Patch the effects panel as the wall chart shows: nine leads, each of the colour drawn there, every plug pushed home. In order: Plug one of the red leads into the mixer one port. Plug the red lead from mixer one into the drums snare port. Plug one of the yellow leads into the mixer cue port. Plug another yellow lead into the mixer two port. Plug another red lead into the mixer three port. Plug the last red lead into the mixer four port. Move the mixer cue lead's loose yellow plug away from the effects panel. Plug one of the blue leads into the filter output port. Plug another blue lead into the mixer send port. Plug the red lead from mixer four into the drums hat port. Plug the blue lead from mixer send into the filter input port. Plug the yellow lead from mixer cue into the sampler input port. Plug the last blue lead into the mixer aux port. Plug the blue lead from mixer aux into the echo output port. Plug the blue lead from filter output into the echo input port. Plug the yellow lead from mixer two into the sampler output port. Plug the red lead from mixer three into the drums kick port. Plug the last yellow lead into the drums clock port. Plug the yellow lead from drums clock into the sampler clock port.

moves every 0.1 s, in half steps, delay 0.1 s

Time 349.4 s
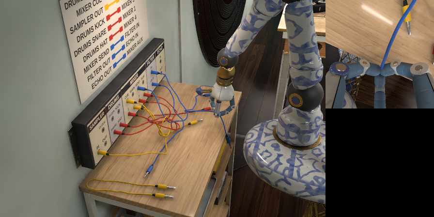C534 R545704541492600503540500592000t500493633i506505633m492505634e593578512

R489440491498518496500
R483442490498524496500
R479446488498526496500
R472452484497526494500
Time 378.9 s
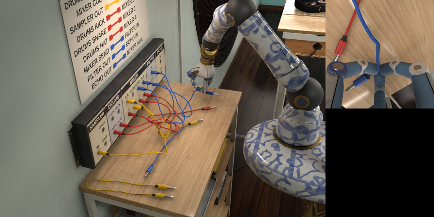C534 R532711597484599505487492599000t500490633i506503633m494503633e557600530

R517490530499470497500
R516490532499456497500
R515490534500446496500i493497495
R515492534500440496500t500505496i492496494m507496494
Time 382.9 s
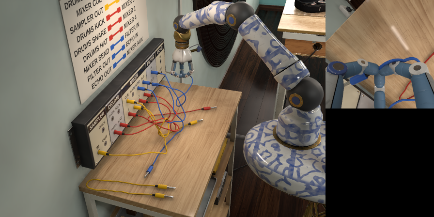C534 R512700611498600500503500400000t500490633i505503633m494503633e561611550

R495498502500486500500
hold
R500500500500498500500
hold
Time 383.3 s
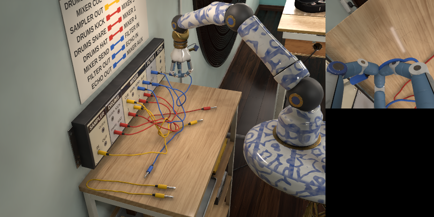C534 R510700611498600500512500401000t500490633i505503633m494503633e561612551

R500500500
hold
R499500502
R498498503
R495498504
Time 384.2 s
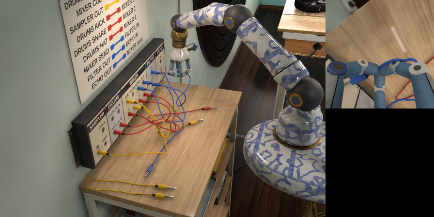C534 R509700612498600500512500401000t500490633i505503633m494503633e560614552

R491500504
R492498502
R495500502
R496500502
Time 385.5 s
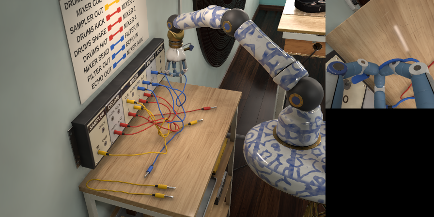C534 R504700614495600502512502401000t500490633i505503633m494503633e558617553

R486502504509500521500i492495493m509495494
R485502505507500520500t500507495i490494492m510494492
R484502507506500517500i490493491m511493491
R483502506505500512500t500508495i489493491
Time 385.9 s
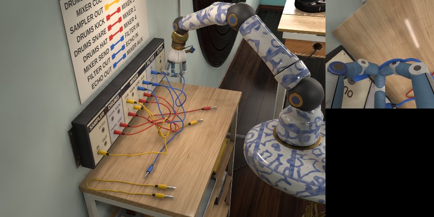C534 R502701615481598507511509401000t500491632i505504633m494504632e563612552

R478500506
R481500505
Rm511493491
hold
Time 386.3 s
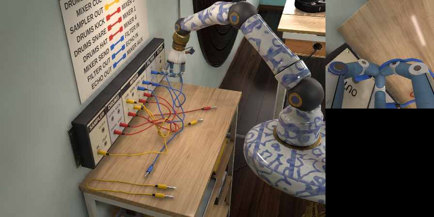C534 R500701616477597509510511401000t500491632i505504633m494504632e563612553

hold
hold
R489500503
R485502503
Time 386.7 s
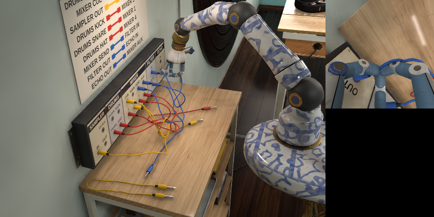C534 R500701616476597509510512401000t500492632i505504633m494504632e563612553

R484502505
R482502504
hold
hold
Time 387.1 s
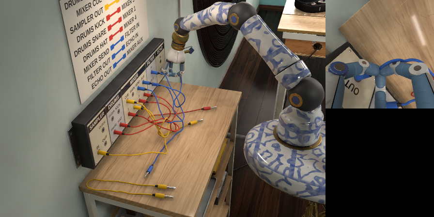C534 R499701616477597509510511401000t500492632i505504633m494505632e563612553

R490504501
R497504498t500501497i496497495m504496495
R498502499t500490499i508504499m492503499
R497502498t500483502i517509501m484508501
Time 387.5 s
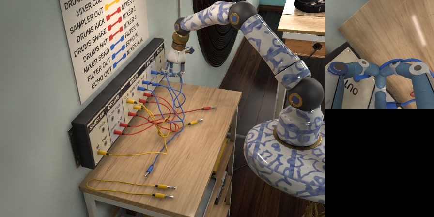C534 R500701616476597509510512401000t500491632i506504631m494505631e563612553

R498502499t500483503i517510502m483509502
R504502498t500490501i515508501
R506496497i512506501
R506494494t500500499i510505501
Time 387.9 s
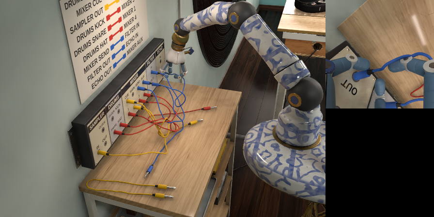C534 R499701615476597509510512401035t500473633i521513631m478513632e563611552

R504488493
R504482493i503501501
R506472494i500500501
R510458490i499499501
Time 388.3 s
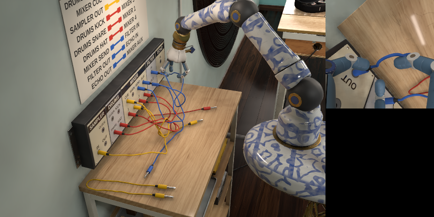C534 R500698614476597509510512401042t500473633i529516633m477514632e565609551

R525436473i497498500e523450463
R538416450i496498500e537428443
R544416422500496500500i496498499e548420428
R543430400498490499500
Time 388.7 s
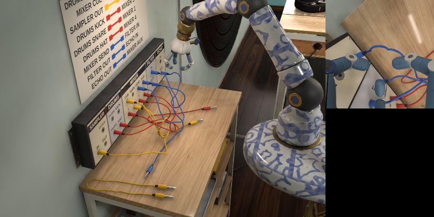C534 R506684607476597510510512401039t500474633i526515633m477514632e570599544

R534448384498482496500i498499500
R523460375497476494500
R512472369496470491500
R503480366497464489500
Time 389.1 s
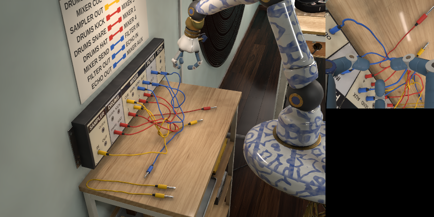C534 R513674583476597506524512404037t500474633i523513633m477514632e581585528

R494488365497462489500
R487494366497464489500
R479498366499464490500
R474502368499462490500
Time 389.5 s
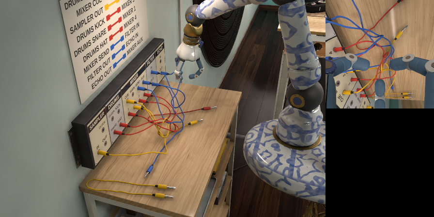C534 R512672555482598501548509413037t500474633i523513633m477514632e586580516

R468508369498462492500
R463512371498464492500
R458516372500464491500
R455520373502464492500
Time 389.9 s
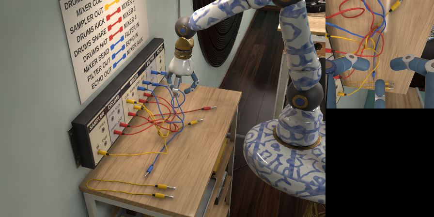C534 R505674528489599497569506428037t500474633i523513633m477514632e585579511

R450526377501464494500
R447532383501464494500
R444542388501464494500
R440550395503466495500
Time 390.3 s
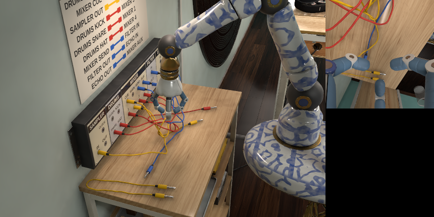C534 R495680503496600498586503449037t500474633i523513633m477514632e574583509

R444556416503468495500
R455558442502472497500
R469546469501480498500
R483532486502488501500
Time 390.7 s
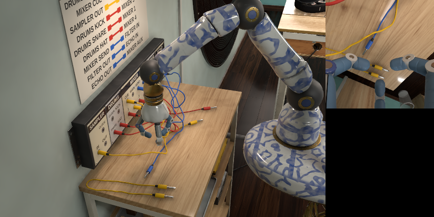C534 R485691487500600499595499469037t500474633i523513633m477514632e557593506

R491516495
hold
hold
R501498503
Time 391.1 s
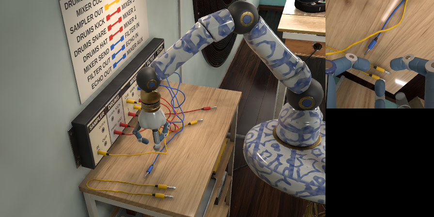C534 R483694485500600500596500472037t500474633i523513633m477514632e553596505

hold
hold
hold
R499498502
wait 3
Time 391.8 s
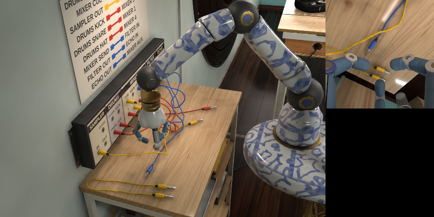C534 R483694486500600500596500472037t500474633i523513633m477514632e553595505

R497504494t500504500i495497500m504497501
R492512486
R483522477500504500500t500504500i495497500m504497500
R477530471500506500500t500503500i497498500m504498500
R474538469500506500500t500503500
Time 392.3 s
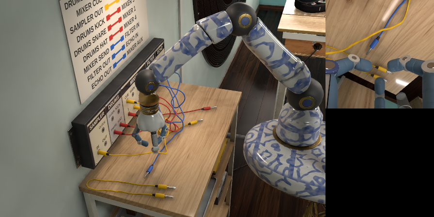C534 R481696483500600500596500471028t500478633i519511633m481511633e551597504

R476544470500506500500t500500499i497498498m503499498
R481552477t500503498i493496496m507496496e471530479
R487556486499504502500t500500499i498499499m502499499
R493554496t500503499i497498498m503498498
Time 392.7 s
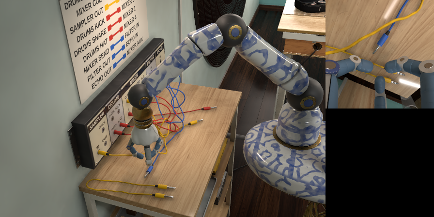C534 R476705477501600500594499467020t500480632i515508631m485509631e544604500

R498548503t500500501i504502502m497502502
R502540513
R505530519i503502502
R507520525
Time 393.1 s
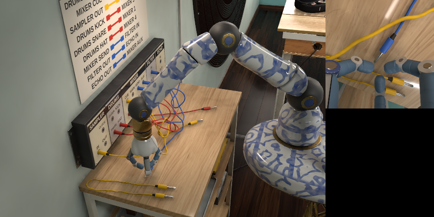C534 R476716478500600500594500466020t500481632i515509632m485509632e540609500

R508512527
R509508528
R510502531
R513502530
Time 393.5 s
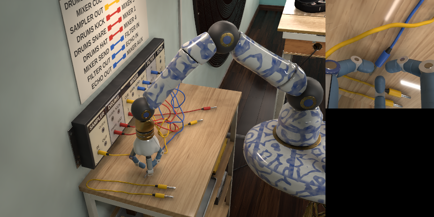C534 R477719483500600500594500466022t500481632i516509632m484510632e540609502

R514500528
R513502526
R510504522
R510508519
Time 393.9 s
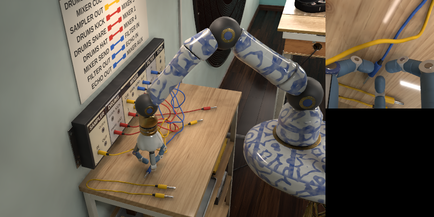C534 R479720489500600500594500466022t500481632i516509632m484510632e542607506

R507512516
R504516509t500500501
R503518506
R502516504
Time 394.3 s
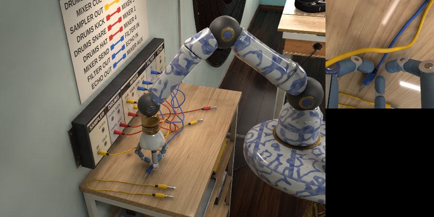C534 R481722492500600500594500466022t500481632i516509632m484510632e542608507

R501514503
hold
hold
R500502500
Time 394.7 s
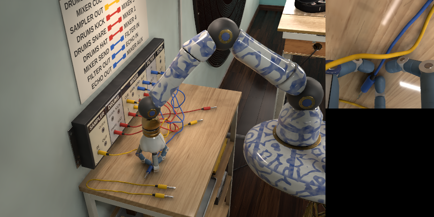C534 R481725493500600500594500466021t500481633i516509632m484510632e541609508

hold
Rt500499500
Rt500504500i496498500m503498500
R498500499t500505500m504497500
Ri496498500
R498500499t500504500i496498500m504497500
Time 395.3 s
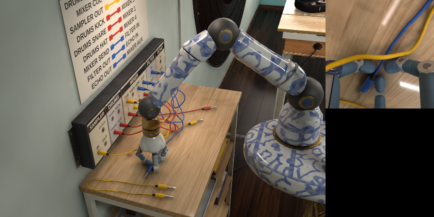C534 R481725493500600500594500466016t500484632i514508632m486508632e540609508

Rt500504500i496498500m504498500
Rt500504500i496498500m504498500
Rt500504500i496497500m504497500
R500500500t500505500i496497500m504497500
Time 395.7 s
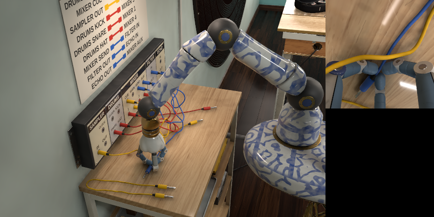C534 R481725492500600500594500466008t500488633i510506633m490506633e540609508

Rt500503499i495497499m505496499
Rt500500499i499499499m505496499
R500500500m506496498
R502492501
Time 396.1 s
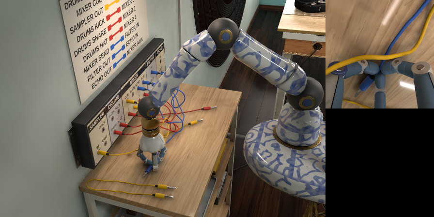C534 R481724492500600500594500466005t500489634i509505634m492505634e541609507

R507484499m506496499
R517474494m506496499
R527472490t500504498i496498498m503497497
R533474487t500506496i494496496m505496494
